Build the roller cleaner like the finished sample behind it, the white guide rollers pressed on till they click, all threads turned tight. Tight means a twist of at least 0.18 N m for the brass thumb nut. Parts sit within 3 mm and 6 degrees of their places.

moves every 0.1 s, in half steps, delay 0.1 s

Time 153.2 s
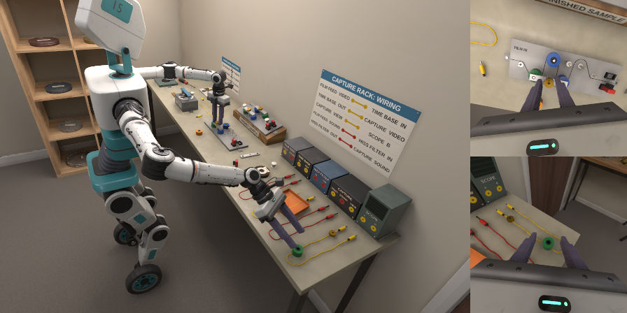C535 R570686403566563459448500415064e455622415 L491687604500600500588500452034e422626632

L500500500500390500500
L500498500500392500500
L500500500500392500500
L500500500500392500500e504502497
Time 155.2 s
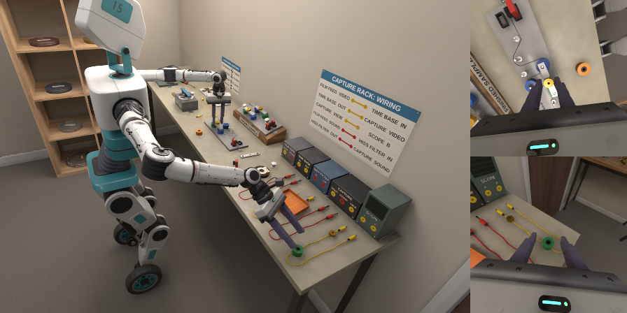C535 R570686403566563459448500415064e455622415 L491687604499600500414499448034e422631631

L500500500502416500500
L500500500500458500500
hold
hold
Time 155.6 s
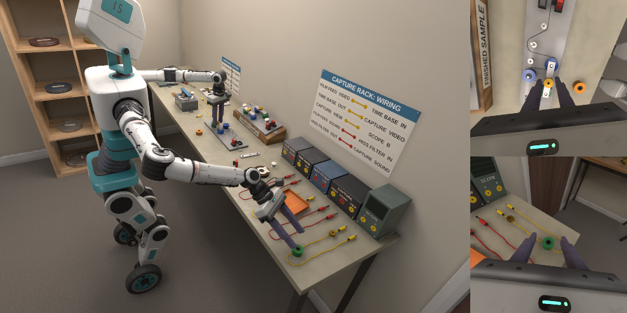C535 R570686403566563459448500415064e455622415 L491687604499600500433499426034e422631631

L500500500500502500466
hold
hold
hold
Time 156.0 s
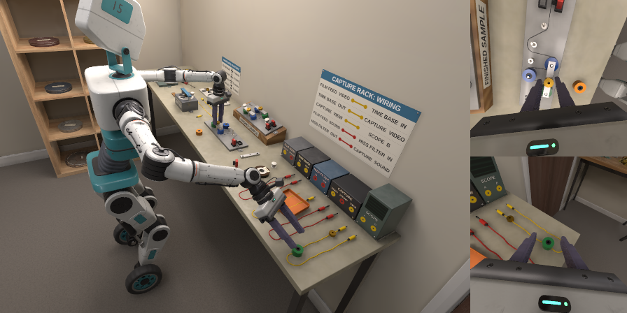C535 R570686403566563459448500415064e455622415 L491687604499600500432499427025e422632631

hold
hold
L500500500500524500500
L500500500500566500500
L500500500500598500500
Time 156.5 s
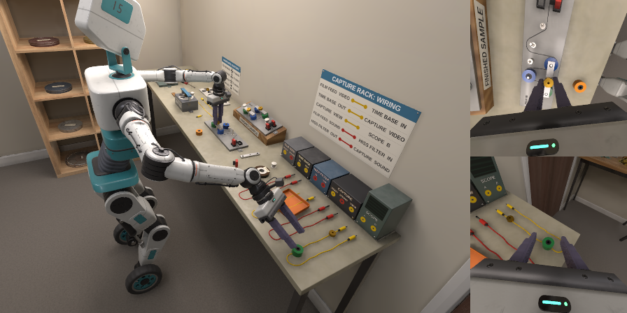C535 R570686403566563459448500415064e455622415 L491687604499600500423499437025e422631631

L500500500500608500500e500490502
L500500500500608500500
L500500500500608500500
L500500500500610500500
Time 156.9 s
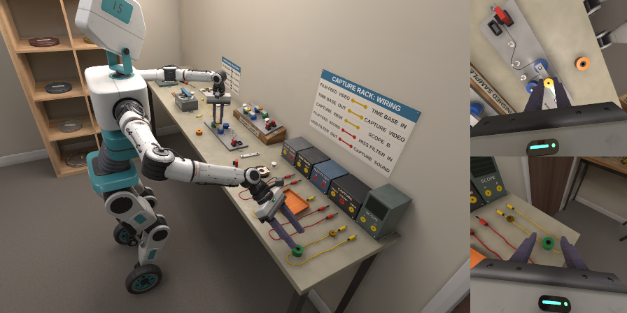C535 R570686403566563459448500415064e455622415 L491687604499600500401499511025e422630631

L500500500500610500500e500490502
L498500500498608500500
L498500500498608500500
L498500500500610502500
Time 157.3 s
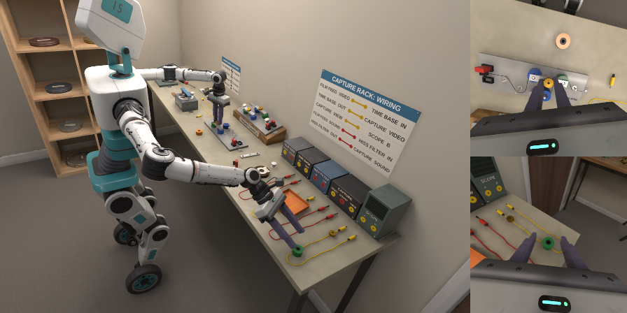C535 R570686403566563459448500415064e455622415 L491687604500600500440500580025e422629632

L498500500500610502500
L498500500500608500500e502488502
L498500500500608500500
L498500500500610502500
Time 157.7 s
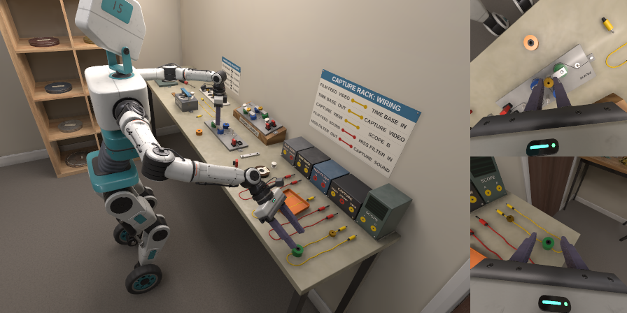C535 R570686403566563459448500415064e455622415 L491687604500600500527500596025e422627632

L498500502500610502500
L498500502500608500500
L498500502500608500500
L498500502500608502500e500488500
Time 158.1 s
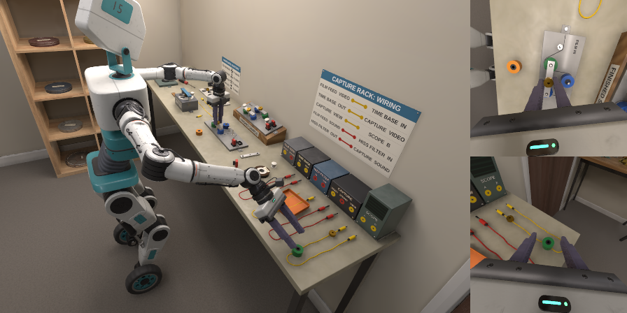C535 R570686403566563459448500415064e455622415 L491687604500600500589500546025e422627632

L498500502500608502500
L498500502500608502500
L498500502500610502500
L500500502500610502500
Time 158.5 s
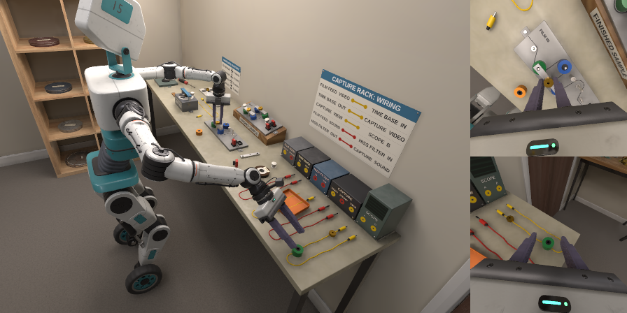C535 R570686403566563459448500415064e455622415 L491687604500600500594500467025e422626632

L500500502500608502500
L500500502500608500500e498492502
L500500502500608500500
L500500502500610500500
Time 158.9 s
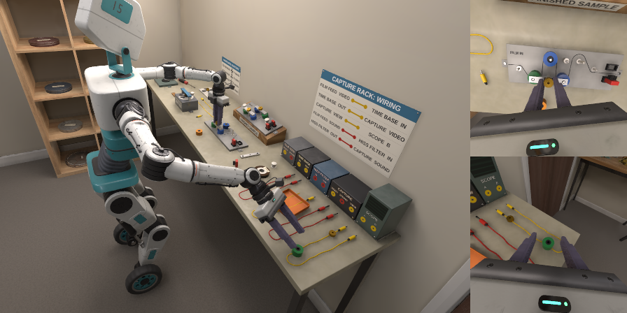C535 R570686403566563459448500415064e455622415 L491687604500600500550500413025e422625632

L500500502500610500500
L500498502500584500500
L500498502500540500500
hold
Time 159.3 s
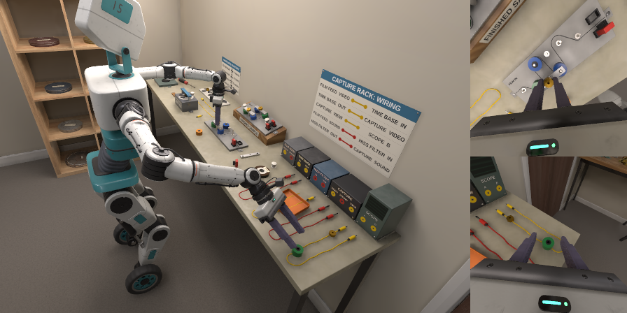C535 R570686403566563459448500415064e455622415 L491687604500600500485500401025e422626632

hold
L500498500500500500510
L500498500500500500509
hold
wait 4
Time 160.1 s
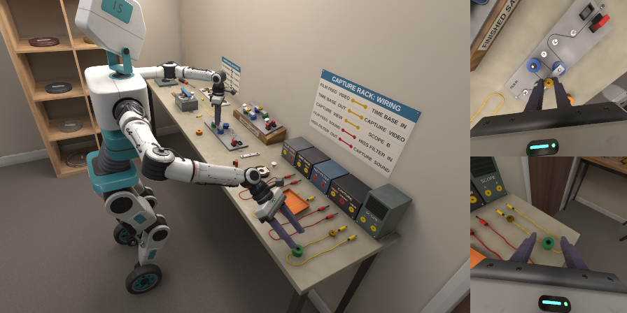C535 R570686403566563459448500415064e455622415 L491687604500600500483500401027e422626632

L500500500
L500502500500492502500
L500502500500454500500e502492500
L500500500500414500500
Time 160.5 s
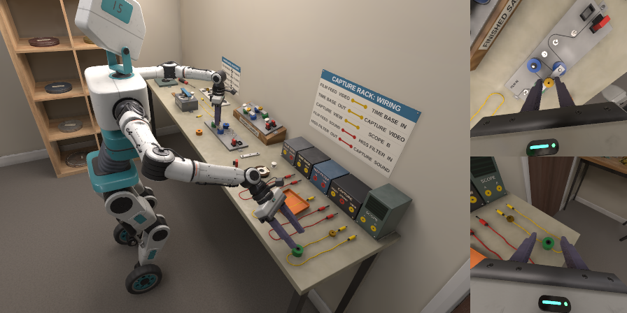C535 R570686403566563459448500415064e455622415 L491687604499600500497500400034e422625632

L500498500500396500500
L500502498500392500500
L500502500502392500500
L500500500502392500500
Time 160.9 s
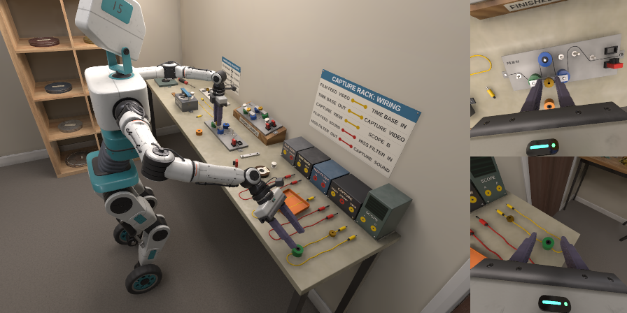C535 R570686403566563459448500415064e455622415 L491687604499600500570501428034e422626632

L500500500500390500500e500500500
L500500500500390500500
L500498500500392500500
L500500500500392500500e500502500
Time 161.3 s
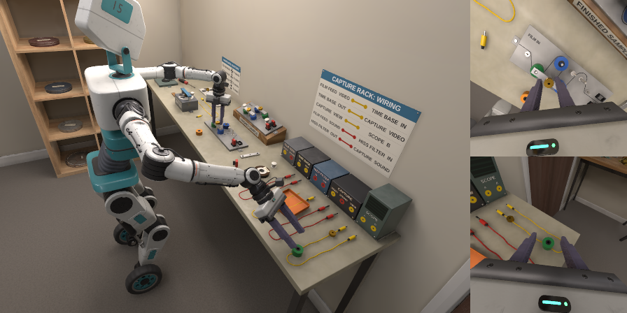C535 R570686403566563459448500415064e455622415 L491687604499600500600501501034e422627632

L500500500502392500500
L500500500502390500500
L500500498500390500500e500500500
L500500500500392500500
